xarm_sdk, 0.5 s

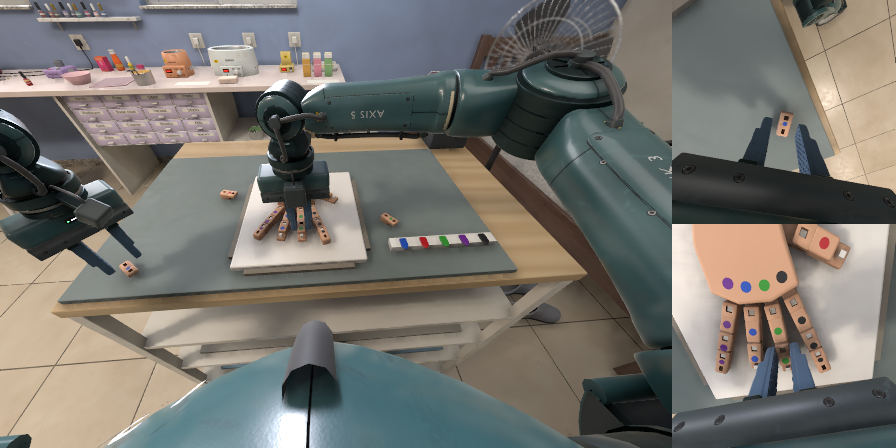R 437 37 53, 0 1 -100, 5 -100 -1, 16. L 371 337 57, 0 0 -100, -78 63 0, 30. Base. Head -4 45. Camera 110 -6 376, 70 -5 -71, -8 -100 0
right.set_servo_cartesian([437.4, 37.4, 52.5, -179.7, 0.1, 3.1])
right.set_gripper_position(127)
left.set_servo_cartesian([370.7, 337.3, 57.1, -179.9, 0.3, -129.1])
left.set_gripper_position(235)
base.move(0.0, 0.0, 0.0)
head.move(-4.4, 45.4)

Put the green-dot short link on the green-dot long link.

right.set_servo_cartesian([437.7, 37.5, 44.7, -179.7, 0.1, 3.1])
right.set_gripper_position(3)
left.set_servo_cartesian([370.1, 337.8, 54.7, -179.9, 0.3, -129.1])
base.move(0.1, 0.1, 0.0)
head.move(-4.3, 45.4)
